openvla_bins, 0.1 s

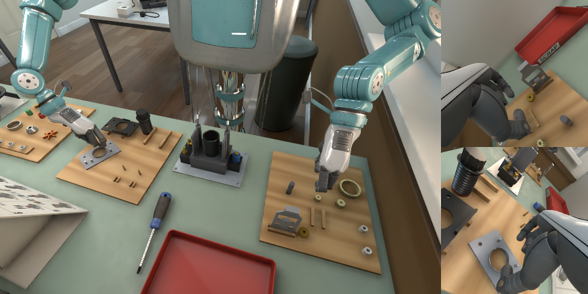R -402 -9 693, -1 67 74, 90 33 -29, 32, tips 16 14 109, 16 80 109, 6 43 74. L 226 76 507, -1 67 74, 28 -71 65, 15, tips 18 -26 106, 17 -68 107, 6 -43 74. Base. Camera 567, 1 -67 -74

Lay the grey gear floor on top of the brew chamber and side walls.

128 131 130 128 128 128 85 128 128 128 128 128 128 128 128 128 128 128 128 128 128 128 39 128 128 128 128 128 128 128 128 128 128 128 128
